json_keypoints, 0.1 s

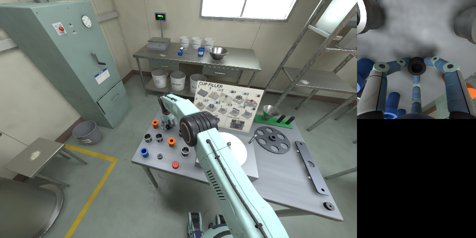R 582 330 15, 0 0 -100, 12 99 0, 36, tips 0 -25 147, 23 13 147, -22 13 147. Base. Camera 52 216 706, 66 5 -75, 7 -100 0
{"arm": {"points": [582.2, 329.5, 135.4, 579.0, 301.8, 15.4, 585.6, 357.4, 15.4], "thumb": [0.0, -25.4, 146.8], "index": [23.2, 13.4, 146.8], "middle": [-22.4, 12.9, 146.7]}, "base": [0.0, 0.0, 0.000]}

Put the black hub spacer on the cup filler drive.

{"arm": {"points": [582.2, 329.7, 134.9, 580.0, 310.9, 14.9, 584.4, 348.5, 14.9], "thumb": [0.0, -2.6, 135.3], "index": [-5.0, -2.7, 129.7], "middle": [5.2, -2.7, 129.2]}, "base": [-0.3, -0.2, 0.000]}
